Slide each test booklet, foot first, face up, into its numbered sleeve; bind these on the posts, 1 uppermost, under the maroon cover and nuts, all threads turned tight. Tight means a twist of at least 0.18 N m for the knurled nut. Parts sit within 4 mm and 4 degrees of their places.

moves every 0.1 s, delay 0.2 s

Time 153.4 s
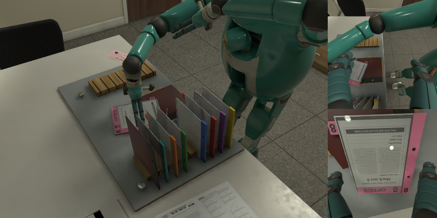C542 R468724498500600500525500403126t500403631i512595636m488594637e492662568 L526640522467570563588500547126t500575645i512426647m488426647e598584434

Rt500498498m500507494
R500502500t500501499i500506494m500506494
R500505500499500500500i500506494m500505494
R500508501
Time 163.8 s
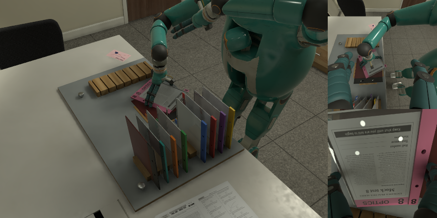C542 R494732534500600500443500418126t500404631i512595633m488596632e497675608 L526640522467570563588500547126t500575645i512426647m488426647e598584434

R513500508t500501500
R513500509i500501499
R513500509i500502499
R513500508
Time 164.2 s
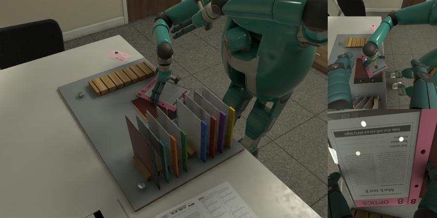C542 R499732537499600500443500418126t500403630i512595633m488595633e498676612 L526640522467570563588500547126t500575645i512426647m488426647e598584434

R513500508t500501501
R512500507m500501500
R510501506i500499500
R507500504
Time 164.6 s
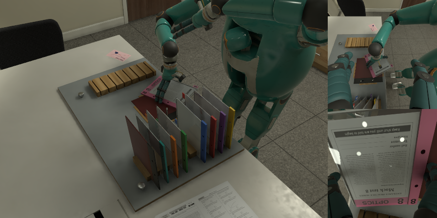C542 R505732541499600500443500418126t500403630i512597632m488595633e500677615 L526640522467570563588500547126t500575645i512426647m488426647e598584434

R504500503m500498501
Rt500500501m500499500
Rt500500501i500501499
R501500500
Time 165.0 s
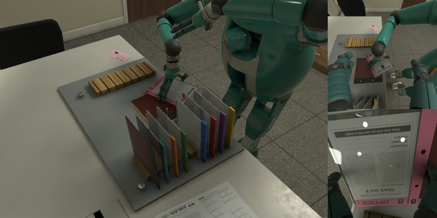C542 R508732543499600500443500418126t500404630i512595633m488596633e501677617 L526640522467570563588500547126t500575645i512426647m488426647e598584434

Rt500501500i500502499
hold
R500501500
hold
Ri500499500
R500500500t500494495i500506497m500508495
Rt500493494i500506496m500509494
Rt500495495
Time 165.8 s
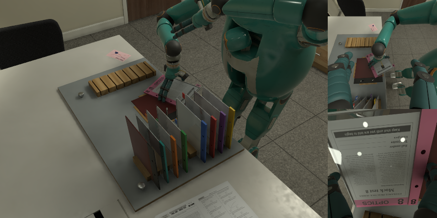C542 R508732543500600500443500418126t500403630i512596632m488596633e501677617 L526640522467570563588500547126t500575645i512426647m488426647e598584434

Rt500499499m500501500
Rm500499501
R500499500
R500496500
R500491500
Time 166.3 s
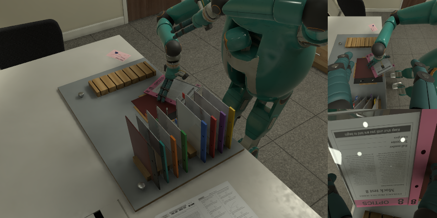C542 R508732543500600500443500418126t500398626i512602629m488604628e501677617 L526640522467570563588500547126t500575645i512426647m488426647e598584434

R500485500
R499479500
R499479500
R500484501
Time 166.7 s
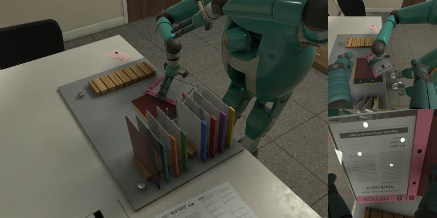C542 R508729543500600500443500418126t500398626i512601629m488603629e500676617 L526640522467570563588500547126t500575645i512426647m488426647e598584434

R500490500
R500495500
hold
hold
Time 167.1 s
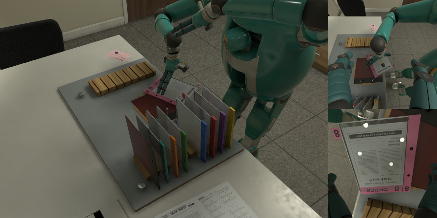C542 R508721543500600500443500418126t500398626i512601629m488603629e498673616 L526640522467570563588500547126t500575645i512426647m488426647e598584434

hold
Rt500501501i500500501m500498501
Rt500507507i500493506m500492506
Rt500517514i500482513m500482513
Rt500523517i500476515m500477515
Rt500520513i500479512m500479512
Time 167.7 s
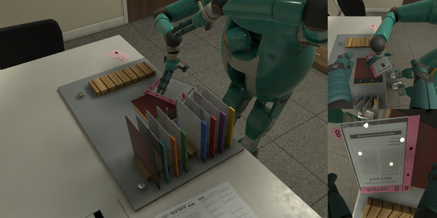C542 R508721543500600500443500418126t500400628i512601630m488600631e498673616 L526640522467570563588500547126t500575645i512426647m488426647e598584434

hold
hold
hold
Ri500499500
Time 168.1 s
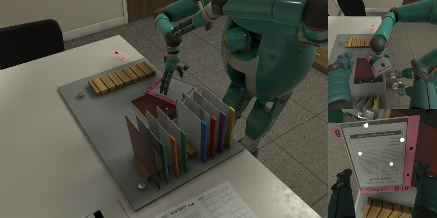C542 R508721543500600500443500418126t500423644i512576646m488576646e498673616 L526640522467570563588500547126t500575645i512426647m488426647e598584434

R500500501499502499500
R501499503498505497500
R502498508496510494500t500508500i500492500m500491500
R503496513493516490500t500512500i500488500m500487500
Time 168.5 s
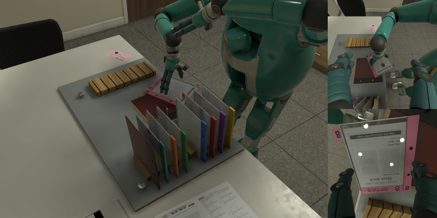C542 R508721543501600499441500419126t500425645i512574647m488574646e498673617 L526640522467570563588500547126t500575645i512426647m488426647e598584434

R503495517490521487500t500511500i500489500m500489500
R504494519489525486500t500509500i500489500m500489500
R505494520488527485500t500507500i500489500m500488500
R506494521488527484500t500506500i500489500m500489500
